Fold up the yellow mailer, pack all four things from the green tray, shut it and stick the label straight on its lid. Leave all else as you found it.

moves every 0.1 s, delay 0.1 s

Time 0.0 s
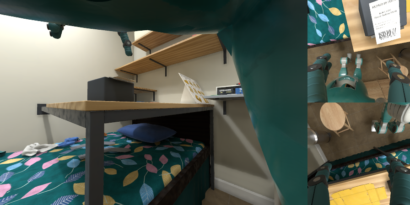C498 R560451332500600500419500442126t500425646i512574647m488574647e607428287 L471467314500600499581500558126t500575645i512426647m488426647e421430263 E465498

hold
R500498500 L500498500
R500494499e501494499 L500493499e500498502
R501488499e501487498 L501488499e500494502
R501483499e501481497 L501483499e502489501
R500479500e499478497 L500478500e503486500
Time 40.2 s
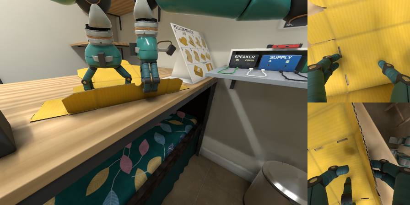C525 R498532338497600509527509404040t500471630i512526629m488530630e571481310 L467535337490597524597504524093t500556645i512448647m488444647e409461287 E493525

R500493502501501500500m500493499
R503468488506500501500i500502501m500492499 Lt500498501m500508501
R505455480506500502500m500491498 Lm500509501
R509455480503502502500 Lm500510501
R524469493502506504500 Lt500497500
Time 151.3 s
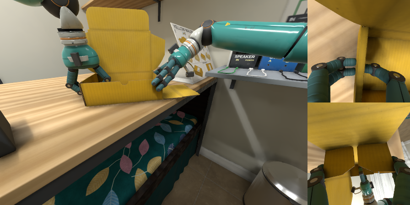C525 R504526347424563485515494401126t500416641i512579644m488581643e594501298 L453537337502599516597494523005t500511625i512488627m488487627e399458280 E493525

R537481498500508500500t500494496i500507496m500505497
R539481490500512500500t500488490i500515490m500513491
R539480485500514500500i500514490m500513491
R527486488500510500500m500510493
R510495495499504500500
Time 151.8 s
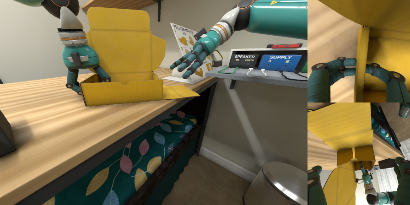C525 R524516344423563498499495400126t500406633i512591636m488591636e614495288 L453537338502599516597494523005t500511625i512489627m488488627e399458280 E493525

R501500501
hold
hold
hold
R499501501
R499502501
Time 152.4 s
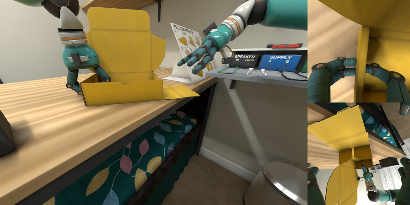C525 R527514343423563500495494400126t500403631i512596633m488595633e617494286 L453537338502599516597494523005t500511625i512489627m488488627e399458280 E493525

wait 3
Rt500501500
Rt500504503i500496503m500496503
Rt500511509i500489508m500489508
Rt500517513i500482512m500482512
Rt500517512i500482511m500482511
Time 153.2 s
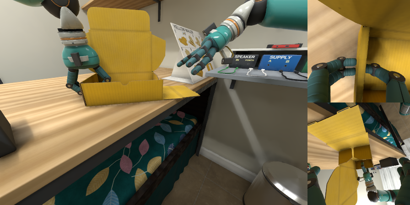C525 R527514343423563500495494400126t500407634i512592636m488592636e617494286 L453537338502599516597494523005t500511625i512489627m488488627e399458280 E493525

Rt500512507
hold
hold
hold
R494497496498504497500t500506500i500493500m500494500
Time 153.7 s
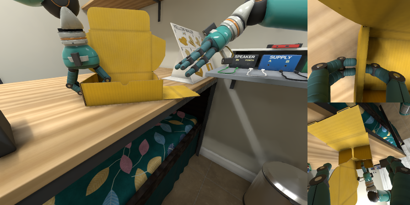C525 R527514343423563500495494400126t500425646i512574646m488574646e617494286 L453537338502599516597494523005t500511625i512489627m488488627e399458280 E493525

R488494491496509493500t500512500i500487500m500488500
R486492489496510492500t500511500i500488500m500488500
R487492489495510492500t500509500i500489500m500489500
R487492490495510492500t500507500i500489500m500489500
R486492490495510492500t500506500i500488500m500489500
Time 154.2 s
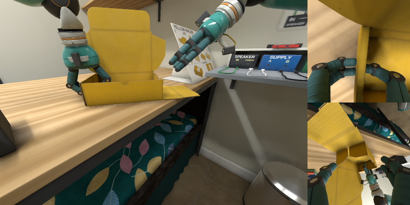C525 R521511337432573507478489403104t500438646i512559647m488559647e617488288 L453537338502599516597494523005t500511625i512488627m488488627e399458280 E493525

R485493490494510492500t500506500i500489500m500489500
R483494490494511493500t500507499i500488496m500489497
R481494490494511494500t500507499i500488491m500489493
R479495491494511495500t500508500i500487486m500487488
R476496492493511497500t500509498i500488488m500487487
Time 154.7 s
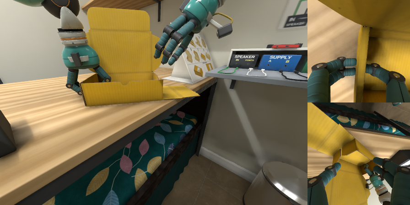C525 R512507331444582512457483411074t500449645i512539641m488541642e611481294 L453537338502599516597495523005t500511625i512489627m488488627e399458280 E493525

R473497492493512499500t500509494i500496493m500490490
R471499494494512500500t500509491i500497497m500497495
R469500495494512501500t500510488i500497499m500498499
R468500495494512502500t500511489i500497499m500499500
R467501495494512503500t500509498i500497499m500495499
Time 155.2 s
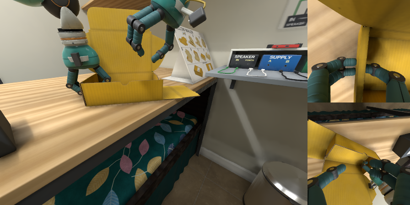C525 R496506327448584514438474426048t500465634i512529631m488529631e598480302 L453537338502599516597495523005t500511625i512489627m488488627e399458280 E493525

R467501496494512504500t500496503i500499500m500499500
R467501496494512504500t500499499
R467501496494512503500t500501496
R467501495494512503500t500504496
R468501496494512504500t500501499i500498499m500499499
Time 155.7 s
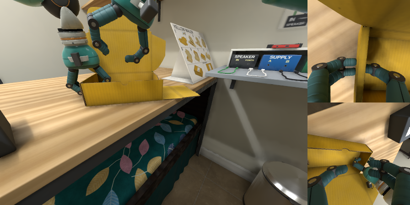C525 R478506324446583517425462446042t500468631i512528631m488528631e582481308 L453537338502599516597495523005t500511625i512489627m488488627e399458280 E493525

R468502496494511504500t500502499i500500499m500501500
R468502497495509503500i500501500
R469504497497507502500m500501500
R471506498498505501500
R473506499499503501500
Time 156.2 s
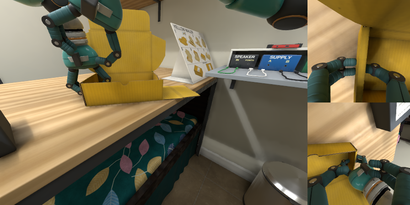C525 R461507321445581519419454464041t500471629i512528630m488528630e565483310 L453537338502599516597495523005t500511625i512489627m488488627e399458280 E493525

R475506500499501501500
R476507500
R477507500500500500500e480498498
R479506500
R488504501
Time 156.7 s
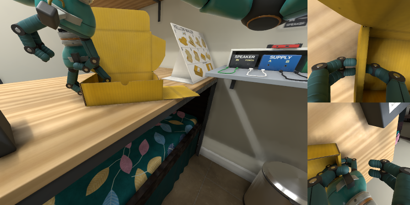C525 R448510321445581519419453466040t500471629i512528631m488528630e552484309 L453537338502599516597495523005t500511625i512489627m488488627e399458280 E493525

hold
hold
hold
R499501501
R499502501
R500508502
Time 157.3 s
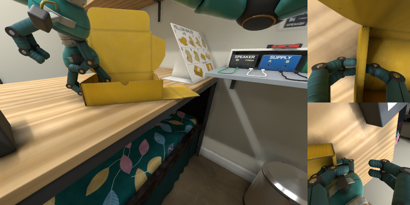C525 R445511321445581519419453466040t500471629i512528631m488528630e549484309 L453537338502599516597494523005t500511625i512489627m488488627e399458280 E493525

R501515502
R503517501
R505515500
R506513500
R507516499t500498501
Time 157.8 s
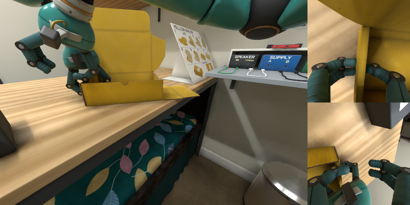C525 R447517321445581520419453465038t500473628i512528631m488528630e551487308 L453537338502599516597494523005t500511625i512489627m488488627e399458280 E493525

R508520498t500496503
R507522497t500493504
R504519497t500491506
Rt500488508
R500515499t500485509
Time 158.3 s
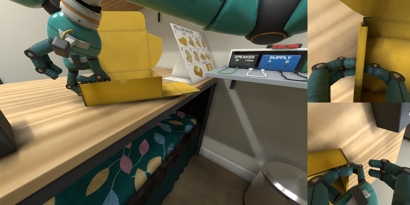C525 R450520321445581521419454465032t500479624i512528631m488528630e554489308 L453537338502599516597495523005t500511625i512488627m488488627e398458280 E493525

Rt500484509
Rt500482510 Lt500490495i500509497m500509497
Rt500480511 Lt500496498i500504499m500504499
R500517499t500479511 Lt500501500i500500501m500500501
Rt500478511 Li500499500m500499500
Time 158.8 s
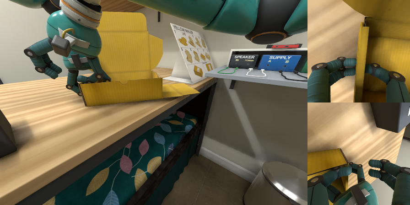C525 R450519321445581521419454464035t500477625i512528631m488528630e554489308 L453538338502599516597494523005t500511625i512489627m488488627e398458280 E493525

Rt500477511
R499519500
Rt500477510
hold
Rt500477509
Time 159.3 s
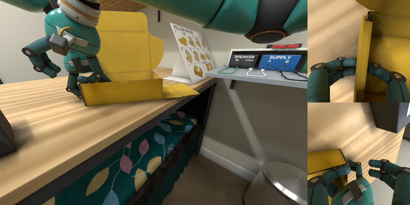C525 R449519320445581521419454464037t500474627i512528631m488528630e554489308 L453539337502599515597495524008t500512626i512488627m488487627e399459280 E493525

R500519501t500477509 Li500501500
R496510502t500476509
R492499504 Lt500499499
R499491508t500478507
R513488510499499502500t500485505 Lm500501500
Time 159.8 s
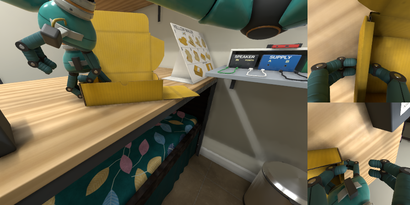C525 R448516320446582520418454465050t500462634i512528631m488528630e552487308 L453539337502599515597495524008t500513626i512488627m488487627e399459280 E493525

R531488508500499503500t500494501e534497503
R544490506501499503500t500514496e547499501
R550493507t500518494e552501498 Lm500502500
R550494508500500502500t500516494e551501494 Li500501500
R549496509499500501500 Lt500498500
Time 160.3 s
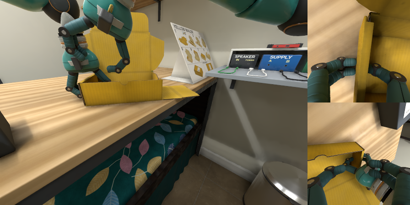C525 R466511324443580520420452464049t500462633i512528631m488528630e570486309 L452539337502599515597495524007t500512625i512488627m488487628e398459280 E493525

R549497511498500499500t500504498 Lm500502499
R549499513497500497500 Lt500498499
R549500514496500497500
R548501516495501496500
R548502517495501495500
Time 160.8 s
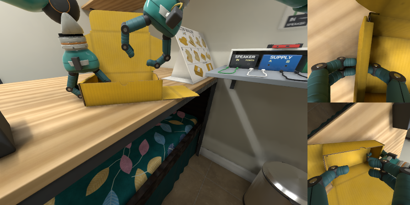C525 R496509331445582516419452467040t500471629i512528631m488528630e595485303 L453540337502599515597495524007t500512626i512488627m488488628e399459280 E493525

R547503516495501495500 Li500502499
R547505516495501496500
R545510515495500498500
R543517514495500499500 Lm500503498
R540523512495500501500
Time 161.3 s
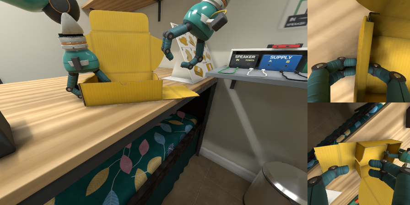C525 R522512340450586509416455472040t500471629i512528631m488528630e609482295 L453540337502599515597495524006t500512626i512489627m488488628e399459280 E493525

R536528510495500502500
R533532509495499503500
R531532508496499504500
R521522505
R508509502499500501500 Li500501499
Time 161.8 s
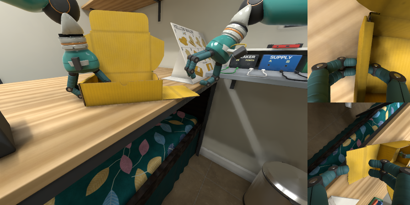C525 R541528345446584501418448475040t500471629i512528631m488528630e618487286 L453540337502599515597495524006t500512625i512489627m488488627e399459280 E493525

hold
hold
R499500499
hold
R499505500 L500501501t500498501i500500502m500501501
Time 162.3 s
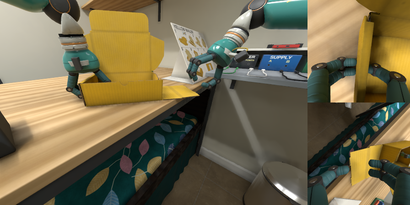C525 R542528345445584500419447475040t500471629i512528631m488528630e619488286 L453540337502599515597495524006t500512625i512489627m488488627e399459280 E493525

R499515500499500502500 L500501502499501501500t500492498i500505500m500506499
R499524499499500504500 L500502503499501502500t500486493i500510496m500511495
R498527499499500504500 L500503504499501502500i500511494
R495522499499500503500 L500503504500501502500t500486492i500513494m500513494
R488512497 L499503504500501502500
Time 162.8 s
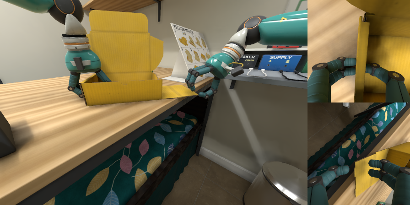C525 R541538344441581499422443476040t500471629i512528631m488528630e618493284 L452540338499599514597497523005t500510626i512488628m488488628e400459281 E493525

R482503497 L499504504499501501500i500513493
R480500496 L499505504499501501500m500513493
R482497497501500499500 L499505503499501501500
R488489501501500496500 L499505502500501501500
R492482504501501494500
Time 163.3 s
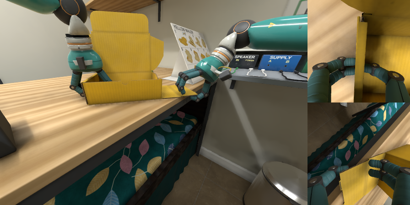C525 R532539343442581500421444475040t500471629i512528631m488528630e615496286 L452539340497599514598500521004t500510627i512488629m488488629e402459282 E493525

R493479507502501493500
R491479510502501492500
R489480511501501492500
R490483510501501494500
R495492506
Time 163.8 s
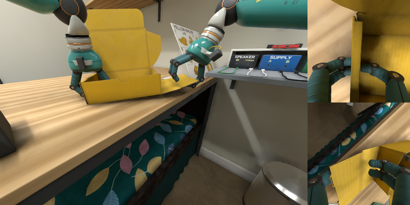C525 R527528347454589503414456476040t500471629i512528631m488528630e609488294 L452539340497599514598500521004t500510626i512488629m488488629e402459282 E493525

R498498502500500499500
hold
hold
R496495503t500495502i500506503m500506503 L500505500499500504500
R492490505500500499500t500488510i500514515m500515515 L500505500498500507500t500487493i500514492
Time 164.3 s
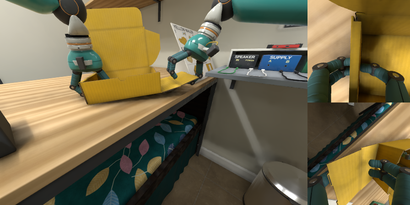C525 R526526348455589503413457476041t500471629i512528631m488528630e607487296 L452539340497599514598500521004t500510626i512488629m488488629e402459282 E493525

R491488505500501498500t500482514i500513514m500513514 L500505500498501507500
R490488504t500488511 L500505500498501507500
R489487504501501498500t500496505m500502503
R487485504t500504500 L499504500
R482481501500500498500t500506497
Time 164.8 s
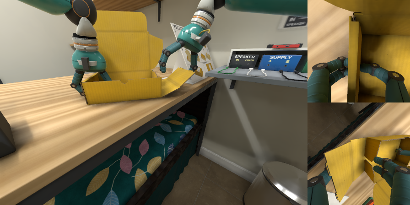C525 R521519350458590505411460477073t500453645i512543645m488543645e601484300 L452540340488599512597510521004t500510626i512488629m488488629e406459285 E493525

R477479498500500497500t500508496
R474480496501500497500 Li500515490
R472483495501500497500t500505499
R470486495500501497500t500503500
R469488495500501498500t500502501
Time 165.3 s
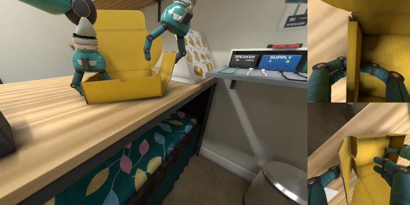C525 R508509348462592506409464477066t500460641i512543645m488543645e591478305 L452539340488599512597510521005t500510626i512488629m488488629e407459285 E493525

R470492494t500501502
R471496495t500500502
R471501495500499503500t500500502
R472506495499499506500t500501501
R476514495498499508500t500502501
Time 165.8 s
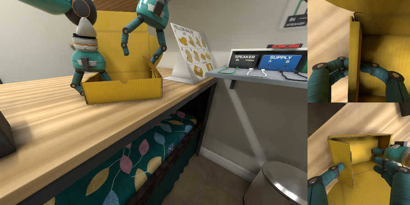C525 R491506345461592506410463477069t500457644i512543645m488543645e578475309 L452540340488599512597510521004t500510626i512488629m488488629e407459285 E493525

R481520496498499508500
R489525498499499506500
R495526499
R498517500500500502500
Rt500499500
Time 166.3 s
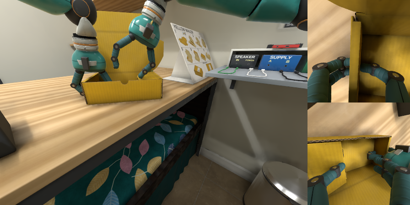C525 R484517343453588503414455477067t500459644i512543645m488543645e576484308 L452539340488599512597510521004t500510626i512488629m488488629e407459285 E493525

R501501501t500498500
R501501501t500497500
Lt500487494m500513492
Rt500496500
hold
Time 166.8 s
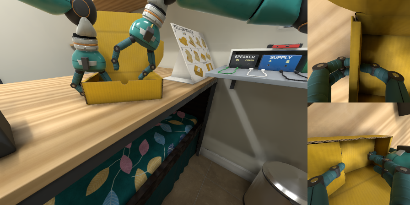C525 R484518343452588503414454477068t500458644i512543645m488543645e576485308 L452539340488599512597510521004t500510626i512488629m488488629e407459285 E493525

R501498501t500501496i500495493m500495493
R507488503502499502500t500507491i500488485m500488485
R513479504504499505500t500510486m500489486
R519480505504499506500t500509489i500492492m500492492
R524487505502498505500t500506494i500497498
R528492507500499504500t500503501i500499499m500499499
